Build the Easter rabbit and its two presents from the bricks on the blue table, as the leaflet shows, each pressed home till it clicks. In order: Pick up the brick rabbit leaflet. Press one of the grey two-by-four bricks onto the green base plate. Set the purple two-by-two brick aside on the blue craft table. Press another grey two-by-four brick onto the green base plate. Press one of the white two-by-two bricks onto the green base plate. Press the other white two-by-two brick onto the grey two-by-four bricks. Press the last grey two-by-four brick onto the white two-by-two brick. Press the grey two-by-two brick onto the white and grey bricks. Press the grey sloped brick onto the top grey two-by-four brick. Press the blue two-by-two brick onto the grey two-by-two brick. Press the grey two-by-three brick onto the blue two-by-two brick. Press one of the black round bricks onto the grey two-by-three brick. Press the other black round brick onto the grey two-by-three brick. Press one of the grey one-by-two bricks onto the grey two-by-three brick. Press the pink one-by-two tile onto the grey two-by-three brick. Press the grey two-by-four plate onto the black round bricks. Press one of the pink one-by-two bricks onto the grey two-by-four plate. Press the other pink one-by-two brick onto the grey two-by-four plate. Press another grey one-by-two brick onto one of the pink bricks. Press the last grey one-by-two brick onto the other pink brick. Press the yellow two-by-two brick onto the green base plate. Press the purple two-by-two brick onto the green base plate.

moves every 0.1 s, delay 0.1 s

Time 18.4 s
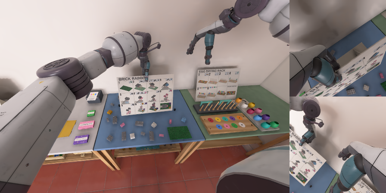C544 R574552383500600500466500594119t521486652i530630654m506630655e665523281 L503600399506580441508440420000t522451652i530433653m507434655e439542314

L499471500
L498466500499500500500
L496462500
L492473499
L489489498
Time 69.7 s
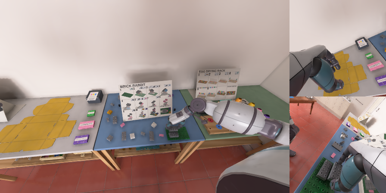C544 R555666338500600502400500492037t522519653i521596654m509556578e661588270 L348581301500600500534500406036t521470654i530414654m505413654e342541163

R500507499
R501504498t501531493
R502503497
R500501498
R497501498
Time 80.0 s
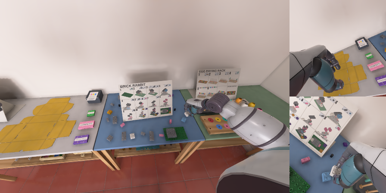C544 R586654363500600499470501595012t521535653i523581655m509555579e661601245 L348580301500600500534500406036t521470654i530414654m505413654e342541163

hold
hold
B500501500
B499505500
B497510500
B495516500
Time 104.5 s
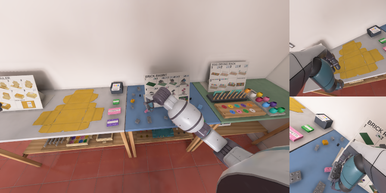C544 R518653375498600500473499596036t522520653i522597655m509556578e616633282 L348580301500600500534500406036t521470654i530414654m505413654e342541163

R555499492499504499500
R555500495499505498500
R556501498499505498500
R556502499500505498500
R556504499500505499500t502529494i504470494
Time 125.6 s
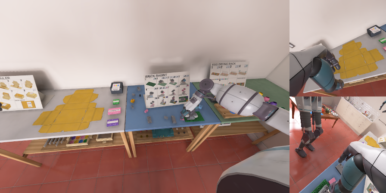C544 R581655359499600501416500445051t521510653i521607655m509554593e655588283 L348580301499600500534500406036t521470654i530414654m505413654e342540163

R483505504500479499500
R482506504499479499500
R483506504499479499500
R483506504500479499500
R484506503500479499500e479507522
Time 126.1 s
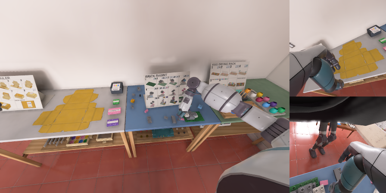C544 R572658361499600500442500419051t521510653i521607655m509554593e643598293 L348580301499600500534500406036t521470654i530414654m505413654e342540163

R484507503500479499500e483496525
R485506503500479499500e486488527
R486506503500480499500e487486526
R487505503500480499500e487486525
R489505503500480500500e487487523
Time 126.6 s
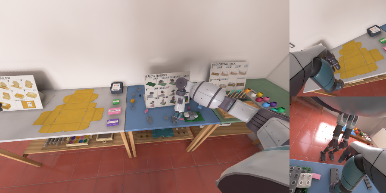C544 R565661362500600500474500403051t521510653i521607655m509554593e635594306 L348580301499600500534500406036t521470654i530414654m505413654e342541163

R491505501499481500500e488489520
R494503501500483500500e491489516
R496502501500486500500e494488513
R498505500500490500500e496491509
R500508500500494500500e497494506
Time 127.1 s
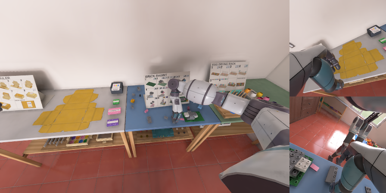C544 R562663363500600500501500400051t521510653i521607655m509554593e631588314 L348580301500600500534500406036t521470654i530414654m505413654e342541163

R500507500e498497503
hold
hold
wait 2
R500503500
R500507499
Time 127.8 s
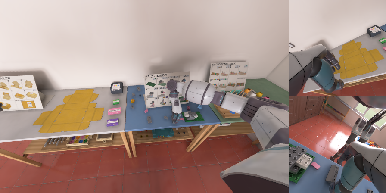C544 R562665363500600500503500400051t521510653i521607655m509554593e631588314 L348581301500600500534500406036t521470654i530414654m505413654e342541163

R500512499
R500513500t500504500i500498500
R499513500t500508500i500495500
R499510500t500511500i500492500
R500506500t500511500i500490500
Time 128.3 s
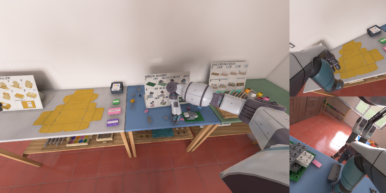C544 R561671363500600500503500400044t521515653i521603655m509554593e629590314 L348580301500600500534500406036t521470654i530414654m505413654e342541163

R501502500t500503500i500489500
Rt501502500i501495500m500500499
Rt501515498i502485498m500500497
Rt502528495i503475495m500499496
Rt503531494i504472495m500500496
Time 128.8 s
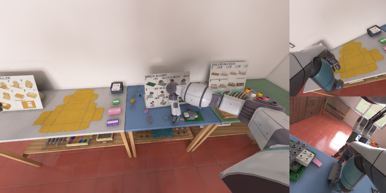C544 R562672363500600500503500400037t521519653i522597655m509554591e629590314 L348580301500600500534500406036t521470654i530414654m505413654e342541163

Rt503533493i504470494m500500496
Rm500500496
Rm500500496
R500496500500501500500m500500496
R500488500
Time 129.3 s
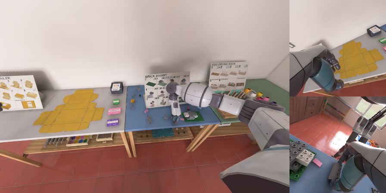C544 R562672363500600500503500400036t521520653i521597654m509554585e629590314 L348580301500600500534500406036t521470654i530414654m505413654e342541163

R500480501500504500500m500500496
R501476501500508500500
R502478502500512500500
R504482505500515500500m500501498
R505487507500517500500
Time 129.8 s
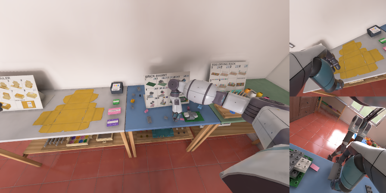C544 R562662364500600500491500400036t521520653i521597654m509554580e633586313 L348580301500600500534500406036t521470654i530414654m505413654e342541163

R506491507499518501500
R506493507500519501500
R506494508500519501500
R505495508500519501500e511491493
R506496507500519501500
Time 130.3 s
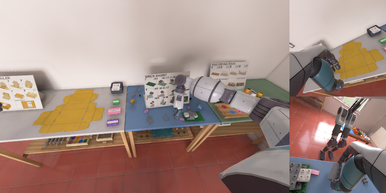C544 R565658367500600500460500408036t521520653i521597654m509555579e638583310 L348580301500600500534500406036t521470654i530414654m505413654e342541163

R506496507501519500500
R505498506500517500500
R505499505500515501500
R504501505500513501500
R503504503501511501500
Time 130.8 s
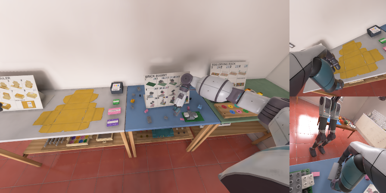C544 R567657371500600500434500424036t521520653i521597654m509555579e643581306 L348581301500600500534500406036t521470654i530414654m505413654e342541163

R501506502501508500500
R501504501501505500500
R500502500
R500501500500501501500
hold
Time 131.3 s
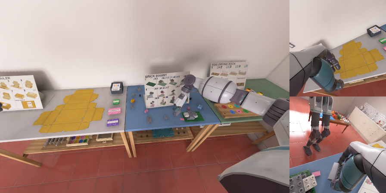C544 R568658371500600501427500432036t521520653i521597654m509555579e644580304 L348580301500600500534500406036t521470654i530414654m505413654e342541163

R500500500
hold
Re499507498
Re497515496
Re495521494
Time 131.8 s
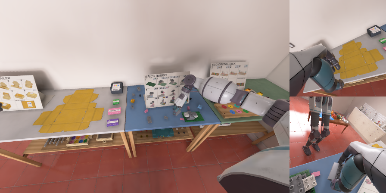C544 R568658371499600500427500432036t521520653i521597654m509555579e644583303 L348580301500600500534500406036t521470654i530414654m505413654e342541163

Re495521494
R499500500e493523494
Rt502531494m500501500e492524493
R499499501e491524493
Re490525493
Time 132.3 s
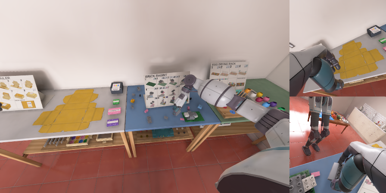C544 R568658371499600500427499432037t521520653i521597654m509556579e641594299 L348580301500600500534500406036t521470654i530414654m505413654e342541163

R500501500500500499500e490522495
Re494512497
hold
hold
hold
R500497500500503500500
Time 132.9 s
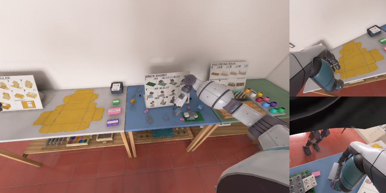C544 R568658371500600500427500432037t521520653i521597654m509556579e638600298 L348580301500600500534500406036t521470654i530414654m505413654e342541163

R500493500500506500500
R502491500500509500500
R503490500500511500500
R505491499500514500500
R506492499500516500500
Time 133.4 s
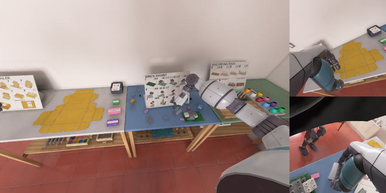C544 R569655371500600500418500442037t521520653i521597654m509556579e643597295 L348580301500600500534500406036t521470654i530414654m505413654e342541163

R508494500500518501500
R509495500500519501500
R510497499500520500500
R510498500501520500500
R511499500501519501500
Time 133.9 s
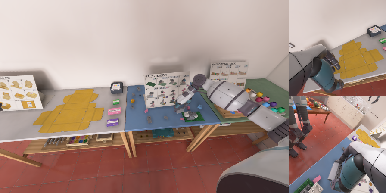C544 R573652371501600500404501471037t521520653i521597654m509556579e651591286 L348580301500600500534500406036t521470654i530414654m505413654e342541163

R511500499500519501500
R512500499500519501500
R511501499500520500500
R511500500501520500500
R511500499501519500500e517473485
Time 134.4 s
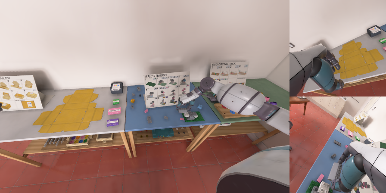C544 R578652371501600500400501505037t521520653i521597654m509556579e660582278 L348580301500600500534500406036t521470654i530414654m505413654e342541163

R511500499500519501500e516470487
R510500499500519501500t502530494i504471494e514469489
R510500500500520500500e513468490
R510500499501520500500e511468491
R510500499501519500500e509478489
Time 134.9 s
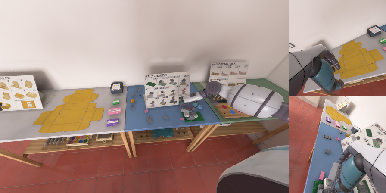C544 R584652371501600499408501538037t521520653i521597654m509556579e667567273 L348580301500600500534500406036t521470654i530414654m505413654e342541163

R510498500501519500500e506495484
R510501499500519500500e505507481
R510499501500519500500e505509479
R511500500500519500500e503511481
R511498501501520500500e502514480
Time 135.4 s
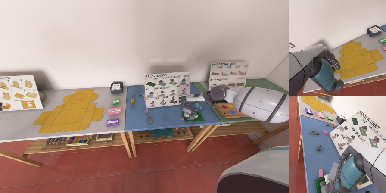C544 R589652371501600499425501566037t521520653i521597654m509556579e669568264 L348580301500600500534500406036t521470654i530414654m505413654e342540163

R511499499500519500500
R510499499500519499500
R510499500501519499500
R510501500501520499500
R509501500500520500500
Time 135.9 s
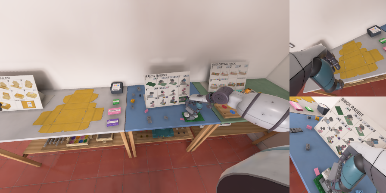C544 R594651371500600500452500588037t521520653i521597654m509556579e669577255 L348580301500600500534500406036t521470654i530414654m505413654e342541163

R508502500500519500500
R507504500500518500500
R505506500500516499500
R503506500500514499500
R502507500501512499500
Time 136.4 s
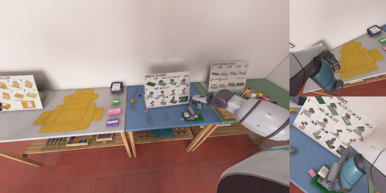C544 R598652371500600499481501598037t521520653i521597654m509556579e666588250 L348580301500600500534500406036t521470654i530414654m505413654e342540163

R501509500500508500500
R500510500500504500500e497506500
R500507500500502499500
hold
hold
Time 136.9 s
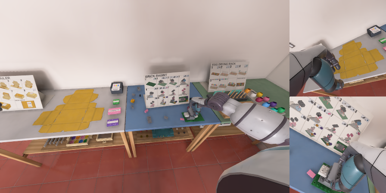C544 R598656371501600500492500600037t521520653i521597654m509556579e665592250 L348580301500600500534500406036t521470654i530414654m505413654e342541163

hold
R499503498500499500500
R498506497
R498508498
R499506500
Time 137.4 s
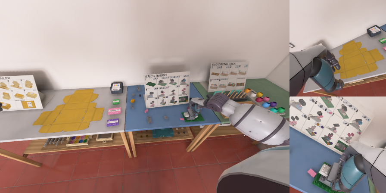C544 R598658370501600500491500600037t521520653i521597654m509556579e664592249 L348580301500600500534500406036t521470654i530414654m505413654e342541163

R500504501
R500502502
R500501500
R500501498
R501501499
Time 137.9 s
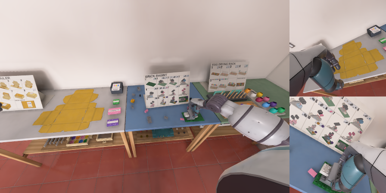C544 R598660370501600500491500600037t521520653i521597654m509556579e664593249 L348580301500600500534500406036t521470654i530414654m505413654e342541163

R502501502
R500501502
R498501501
R499502499
R502502499
